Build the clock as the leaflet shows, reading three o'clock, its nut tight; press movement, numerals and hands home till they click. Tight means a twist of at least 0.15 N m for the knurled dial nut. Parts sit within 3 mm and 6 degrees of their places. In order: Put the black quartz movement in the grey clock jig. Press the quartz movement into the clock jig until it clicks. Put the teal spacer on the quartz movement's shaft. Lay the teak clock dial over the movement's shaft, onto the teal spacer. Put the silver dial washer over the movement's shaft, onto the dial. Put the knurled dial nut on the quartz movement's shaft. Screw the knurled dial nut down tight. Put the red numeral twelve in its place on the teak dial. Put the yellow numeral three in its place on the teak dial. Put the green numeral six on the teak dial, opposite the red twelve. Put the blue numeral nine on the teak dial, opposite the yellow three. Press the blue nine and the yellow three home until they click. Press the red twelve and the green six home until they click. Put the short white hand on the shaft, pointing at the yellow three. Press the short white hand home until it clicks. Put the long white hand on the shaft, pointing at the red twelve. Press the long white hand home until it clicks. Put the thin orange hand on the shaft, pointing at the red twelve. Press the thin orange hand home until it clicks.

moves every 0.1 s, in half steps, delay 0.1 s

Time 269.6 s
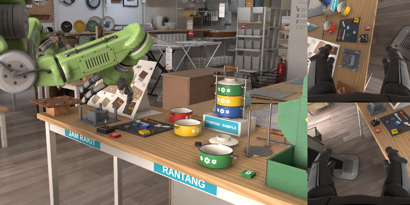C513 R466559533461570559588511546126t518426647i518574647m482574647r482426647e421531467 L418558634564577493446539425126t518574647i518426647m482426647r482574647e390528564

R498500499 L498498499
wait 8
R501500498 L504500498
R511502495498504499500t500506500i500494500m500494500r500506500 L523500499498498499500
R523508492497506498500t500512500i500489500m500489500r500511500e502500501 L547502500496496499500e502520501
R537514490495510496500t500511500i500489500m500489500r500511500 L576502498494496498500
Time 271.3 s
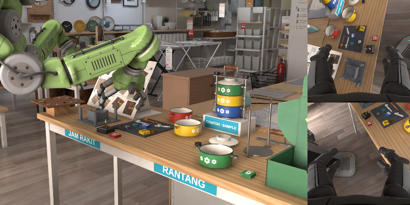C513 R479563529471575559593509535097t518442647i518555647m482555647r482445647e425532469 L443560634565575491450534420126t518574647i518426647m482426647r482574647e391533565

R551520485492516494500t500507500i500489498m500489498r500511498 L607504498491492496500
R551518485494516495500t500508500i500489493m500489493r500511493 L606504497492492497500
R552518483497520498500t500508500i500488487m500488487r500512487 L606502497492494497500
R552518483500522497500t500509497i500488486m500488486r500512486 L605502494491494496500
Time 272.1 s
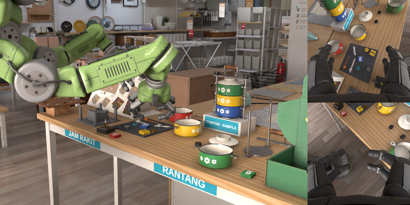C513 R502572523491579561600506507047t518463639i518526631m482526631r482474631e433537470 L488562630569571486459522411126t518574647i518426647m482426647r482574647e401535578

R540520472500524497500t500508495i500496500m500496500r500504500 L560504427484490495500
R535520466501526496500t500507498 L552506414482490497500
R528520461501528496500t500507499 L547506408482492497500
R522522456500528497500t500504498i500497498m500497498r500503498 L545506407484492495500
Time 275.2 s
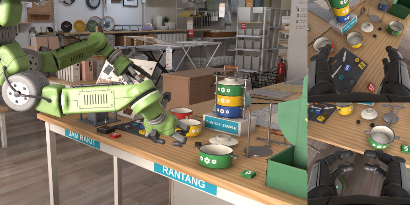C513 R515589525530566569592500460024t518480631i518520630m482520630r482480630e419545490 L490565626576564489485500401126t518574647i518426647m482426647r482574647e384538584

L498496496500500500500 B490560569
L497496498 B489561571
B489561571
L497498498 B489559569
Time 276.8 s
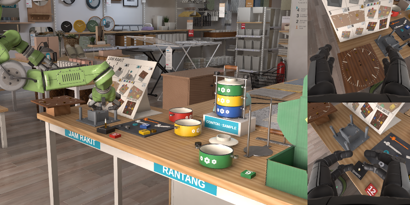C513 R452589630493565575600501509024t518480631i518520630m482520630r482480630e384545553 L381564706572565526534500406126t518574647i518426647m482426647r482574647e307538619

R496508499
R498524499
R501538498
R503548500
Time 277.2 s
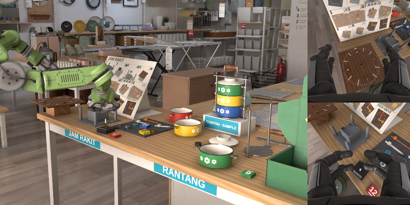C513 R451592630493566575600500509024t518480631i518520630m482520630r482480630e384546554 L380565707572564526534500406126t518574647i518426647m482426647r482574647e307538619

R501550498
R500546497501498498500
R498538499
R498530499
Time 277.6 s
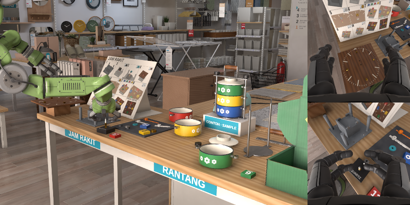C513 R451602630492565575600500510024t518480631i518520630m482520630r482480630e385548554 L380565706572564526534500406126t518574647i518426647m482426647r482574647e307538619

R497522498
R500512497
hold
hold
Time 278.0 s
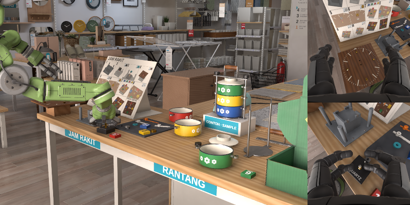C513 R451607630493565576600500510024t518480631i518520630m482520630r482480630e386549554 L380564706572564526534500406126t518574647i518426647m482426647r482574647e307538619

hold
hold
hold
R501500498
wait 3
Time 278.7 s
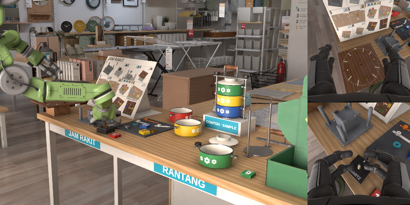C513 R451608630493565576600500510024t518480631i518520630m482520630r482480630e386549555 L380565706572564526534500406126t518574647i518426647m482426647r482574647e307538619

R500498497t500506500i500495500m500495500r500505500
hold
R500498497t500505500i500495500m500495500r500505500
Rt500503500i500495500m500495500r500505500
Rt500502500i500495500m500495500r500505500
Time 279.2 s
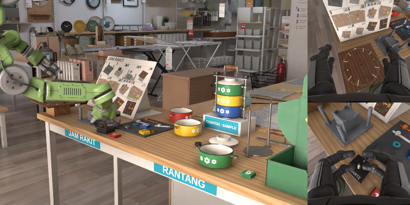C513 R452608630493565576600500510013t518486631i518515630m482515630r482485630e386549555 L380564706572564526534500406126t518574647i518426647m482426647r482574647e307538619

Rt500503500i500495500m500495500r500505500
Rt500503500i500495500m500495500r500505500
Rt500504500i500495500m500499500r500502500
Rt500504500i500495500m500501500r500499500
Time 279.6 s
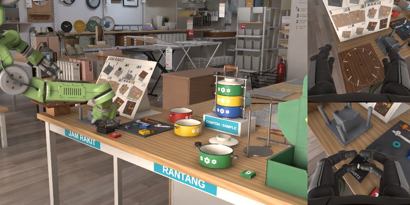C513 R452608630493565576600500510004t518489631i518509630m482510631r482490631e386549555 L380564706572564526534500406126t518574647i518426647m482426647r482574647e307538619

Rt500504499i500496500
Rt500505499
Rt500504496i500492495m500490495r500510495
R500488497t500501499i500497498m500495498r500505498
R500476503t500501499i500496498r500505499
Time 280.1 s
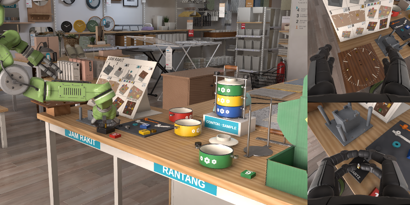C513 R452608630493565576600500510000t518494631i518506631m482510630r482490630e386549555 L380565706572564526534500406126t518574647i518426647m482426647r482574647e307538619

R502460528500502500500
R503448554500504500500m500496498r500504498
R503444571500504500500t500501499i500498498
R503446581500504500500
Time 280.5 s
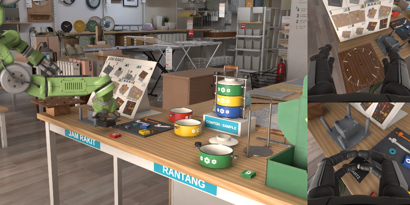C513 R452600636494565575600500508000t518493631i518505631m482510631r482490631e387548555 L380564706572564526534500406126t518574647i518426647m482426647r482574647e307538619

R504448584500504500500r500504498
R502452586500504500500
R497456582501504498500
R488462575501506498500
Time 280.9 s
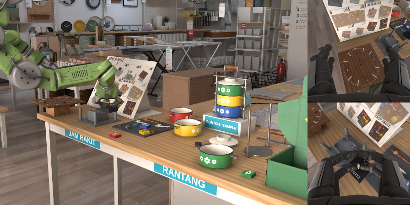C513 R453589654496566575600500505000t518492630i518505630m482510631r482490631e394546561 L380565707572564526534500406126t518574647i518426647m482426647r482574647e307538619

R469480564500508500500
R448502551500508500500
R432520540503508500500
R429528530503508500500
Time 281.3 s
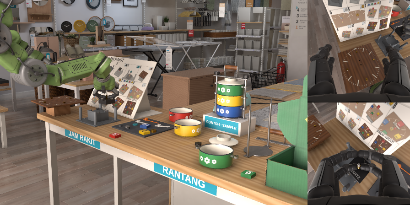C513 R447585669500566575600500500000t518492630i518505630m482510631r482490631e395545565 L380565707572564526534500406126t518574647i518426647m482426647r482574647e307538619

R454528516
R482524504500502500500
R498514499
hold
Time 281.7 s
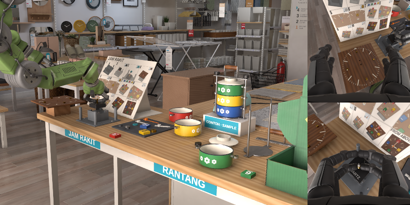C513 R437591674503566575600500496000t518492630i518505630m482510631r482490631e391546563 L380564706572564526534500406126t518574647i518426647m482426647r482574647e307538619

R500498497
hold
hold
hold
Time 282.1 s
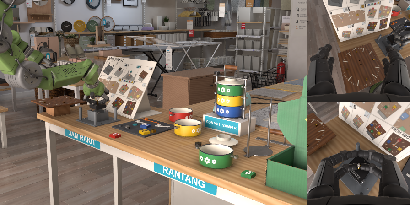C513 R437592674503566575600500496000t518492630i518505630m482510631r482490631e391546563 L380565707572564526534500406126t518574647i518426647m482426647r482574647e307538619

hold
R500502500500496500500
R503504500500492500500
R501510498500492500500
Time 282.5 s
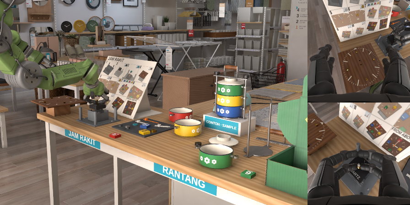C513 R437592674502565576600500497000t518492630i518505630m482510631r482490631e391547563 L380564707572564526534500406126t518574647i518426647m482426647r482574647e307538619

R500516497
R500514497
R501506498
hold
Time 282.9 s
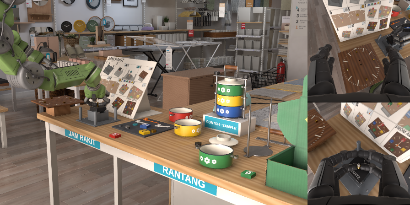C513 R437595674500566576600500501000t518492630i518505630m482510631r482490631e392547564 L380565707572564526534500406126t518574647i518426647m482426647r482574647e307538619

R498500499
hold
hold
hold
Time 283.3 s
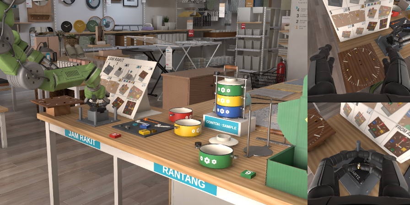C513 R437596674500565576600500501000t518492630i518505630m482510631r482490631e392547564 L380565706572564526534500406126t518574647i518426647m482426647r482574647e307538619

Rt500499500i500501500m500498499r500502499
Rt500494500i500507500m500503499r500497499
Rt500492501i500510501m500506500r500494500
Rt500494500r500494500
Rt500497500r500496500
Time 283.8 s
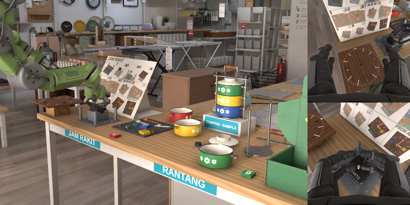C513 R437596674500566576600500501011t518486631i518512631m482514630r482487631e392547564 L380564707572564526534500406126t518574647i518426647m482426647r482574647e307538619

Ri500502500
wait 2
R500504497
R500510497
R500520497
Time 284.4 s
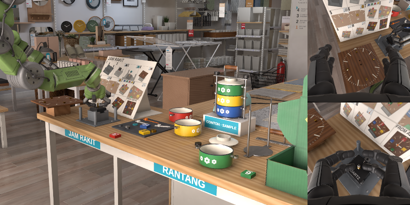C513 R437596674500566576600500501016t518484631i518516631m482516631r482484631e392547564 L380565707572564526534500406126t518574647i518426647m482426647r482574647e307538619

R498528499
R498540496
R498550496r500501502
R498556496
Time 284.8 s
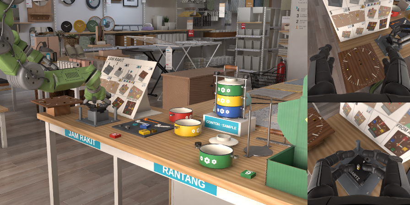C513 R438597674500564576600499500016t518484631i518516631m482515629r482483628e393548565 L380564706572564526534500406126t518574647i518426647m482426647r482574647e307537619

R496562495m500502504r500502504
Rr500502505
Rm500502505
R497552493m500502506r500503507
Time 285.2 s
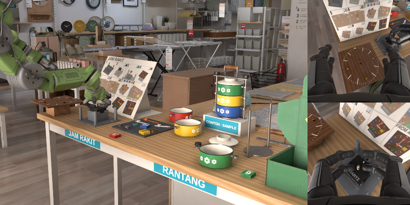C513 R438597674501564577600499500016t518484631i518516631m482515628r482482627e394548566 L379564705572564527534500406126t518574647i518426647m482426647r482574647e307538619

R497538493m500503506
R496518495m500503506r500503507
R498500496
R498488499m500503504
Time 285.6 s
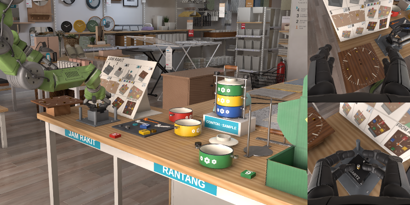C513 R437597674500566575600500500016t518484631i518516631m482516631r482484631e393547565 L379564706572564526534500406126t518574647i518426647m482426647r482574647e307538620

R500482500
R498482499m500500499r500499499
Rm500498497r500499497
Rm500498497r500499497
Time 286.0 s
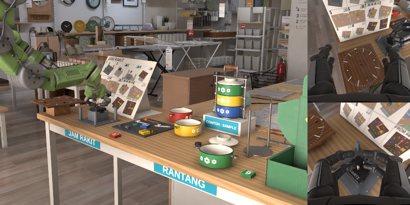C513 R438595674500566575600500501016t518484631i518516631m482518634r482485634e392547564 L380565707572564526534500406126t518574647i518426647m482426647r482574647e307538619

Rm500499498r500499498
R500498500t500498500i500502500m500502499r500497499
R500488500t500493500i500507500m500507499r500492499
R501472498
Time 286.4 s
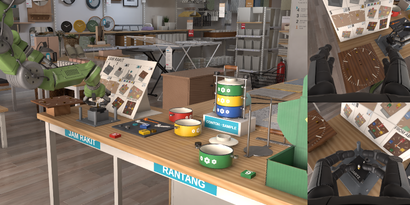C513 R437594674500566575600500501016t518484631i518516631m482516631r482484631e392547564 L380564706572564526534500406126t518574647i518426647m482426647r482574647e307538619

R506446495500504500500
R517428487500512500500r500498500
R547452472500536500500
R578490457500562500500
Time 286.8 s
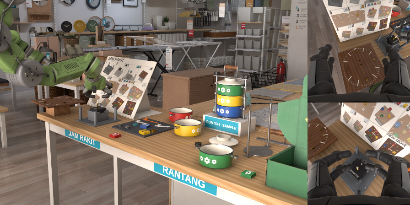C513 R439583673503565576600500496029t518477631i518522631m482523630r482477631e392544563 L380564707572564526534500406126t518574647i518426647m482426647r482574647e307538619

R592514451500574500500
R593526449498576499500
R592536451498572499500
R590544451500568500500
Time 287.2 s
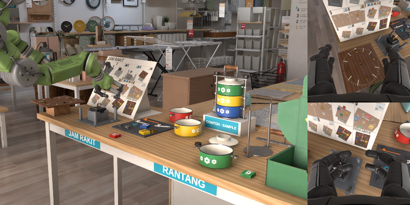C513 R459585663538566565586500449030t518477631i518523631m482523630r482477631e390544560 L380564706572564526534500406126t518574647i518426647m482426647r482574647e307538619

R587552452500568500500
R581554453498564499500
R565546461498552499500
R547534472498540499500
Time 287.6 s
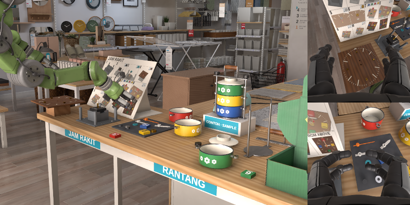C513 R479595652563567539552501415030t518477631i518523631m482523630r482477631e393546565 L380564707572564526534500406126t518574647i518426647m482426647r482574647e307538619

R523518485500522497500
hold
hold
hold
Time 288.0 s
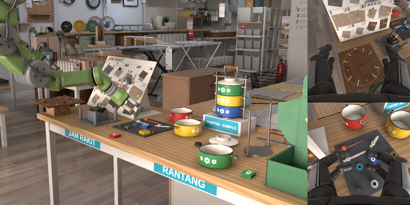C513 R485600648570566527536500407030t518477631i518523631m482523630r482477631e396546569 L380565707572564526534500406126t518574647i518426647m482426647r482574647e307538619

R500510497
R502524497499500502500
R502534497
R501538498
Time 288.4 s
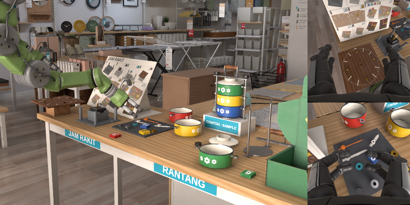C513 R485602648570567526536500407030t518477631i518523631m482523630r482477631e397547570 L380564706572564526534500406126t518574647i518426647m482426647r482574647e307538619

R498536496
R500528497
R500520497
R498510499
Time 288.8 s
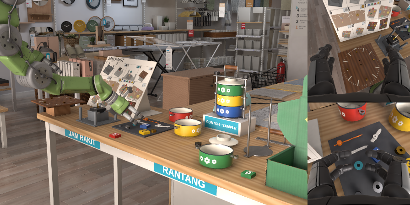C513 R486610648570567526536500407030t518477631i518523631m482523630r482477631e398548571 L380565707572564526534500406126t518574647i518426647m482426647r482574647e307538619

R498504499
hold
hold
Rt500506500i500495500m500495500r500505500
hold
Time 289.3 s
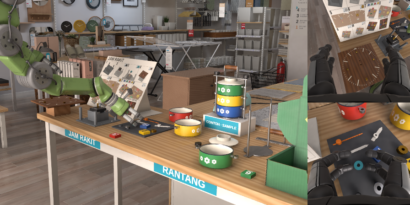C513 R486611648570567527536500407030t518477631i518523631m482523630r482477630e398548571 L380564706572564526534500406126t518574647i518426647m482426647r482574647e307538619

Rt500505500i500495500
Rt500503500i500495500m500495500r500505500
Rm500495500r500505500
Rt500502500r500505500
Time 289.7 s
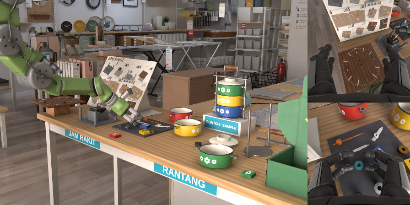C513 R486611648570567527536500407018t518483631i518517631m482518630r482481630e398548571 L380565707572564526534500406126t518574647i518426647m482426647r482574647e307538619

Rt500501498i500495497m500496498r500505498
Rt500501498i500495497m500496497r500505497
Rt500502499i500494498m500495498r500506498
Rt500502499i500496498m500494497r500507497
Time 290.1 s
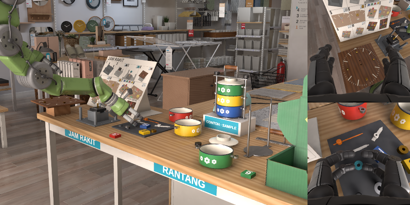C513 R486611648570567527536500407011t518485629i518512629m482516630r482483630e398548571 L380564707572564526534500406126t518574647i518426647m482426647r482574647e307538619

Ri500496499m500493498r500508497
Rt500502499i500497499m500492497r500509496
R498498496t500499502i500506503m500499501r500503500
R498488496r500504500
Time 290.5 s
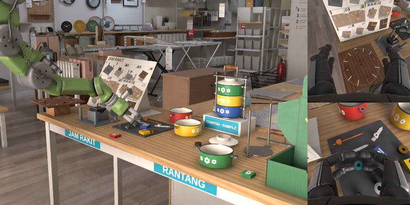C513 R486611648570567527536500407004t518487628i518507627m482515630r482483630e398548571 L380564707572564526534500406126t518574647i518426647m482426647r482574647e307538619

R492466501500496500500t500498502r500505500
R481438509500490500500m500498500
R463430517500480500500m500497499r500504499
R444436526501468498500
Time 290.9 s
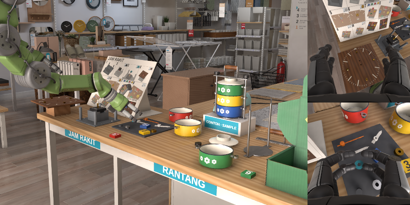C513 R484604649568567529539500408012t518486631i518513630m482516632r482484632e396547569 L380565707572564526534500406126t518574647i518426647m482426647r482574647e307538619

R431444534501460498500m500496498r500504498
R427446539500458500500m500495498
R426452538500456500500
R423460538500454500500m500494497r500505497
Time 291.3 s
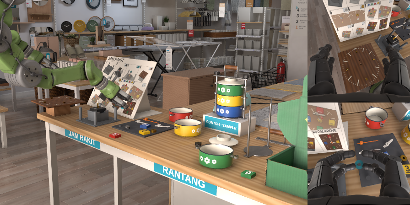C513 R470591656559567546562500421012t518486631i518514630m482517632r482485632e391545563 L380564706572564526534500406126t518574647i518426647m482426647r482574647e307538619

R419466540502452501500
R417472544502450501500
R415480542500450500500m500493496e498502499
R417486539499450502500e502504504
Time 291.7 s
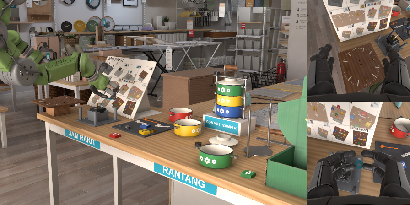C513 R452584666539566564585500448012t518486631i518514630m482516632r482485632e388543559 L380564707572564526534500406126t518574647i518426647m482426647r482574647e307538619

R436496530500462503500r500506496
R468508517502482501500m500492496
R490516503
Rr500507496
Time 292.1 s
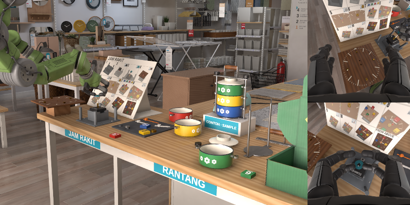C513 R438583672522567571596500471012t518486631i518514630m482516631r482484631e388544560 L380564707572564526534500406126t518574647i518426647m482426647r482574647e307538619

hold
Rm500491495r500508496
hold
R501502498
